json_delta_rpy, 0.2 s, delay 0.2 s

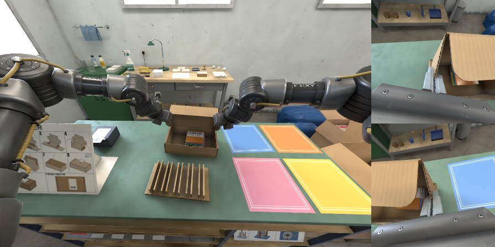R 653 -115 166, 61 12 -78, 20 -98 0, 2. L 656 166 166, 62 -14 -77, -24 -97 -2, 2. Base. Head 6 38. Camera 136 9 563, 78 8 -62, 10 -99 0

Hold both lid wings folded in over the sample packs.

{"right": {"position": {"x": -1.1, "y": 6.2, "z": -0.1}, "rotation": {"roll": 0.9, "pitch": -0.1, "yaw": -6.1}, "grip": 0.00}, "left": {"position": {"x": 0.2, "y": -7.5, "z": -0.1}, "rotation": {"roll": -0.5, "pitch": -0.5, "yaw": 7.5}, "grip": 0.00}}
